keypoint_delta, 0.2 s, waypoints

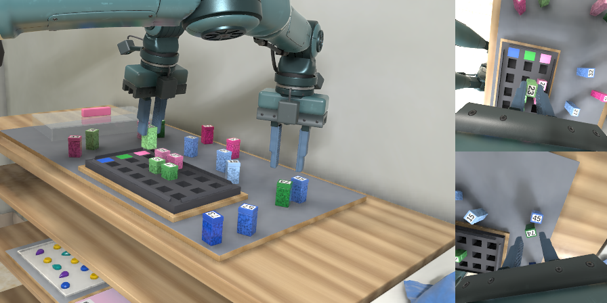R 120 266 839, 0 100 0, 95 0 -32, 34. L -135 248 953, -13 98 15, 75 0 66, 20. Base. Camera 358, 2 29 96, 100 -6 0

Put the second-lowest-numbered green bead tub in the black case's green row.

R499500500501500501501499501 L494521492490500491507500503 B500500500
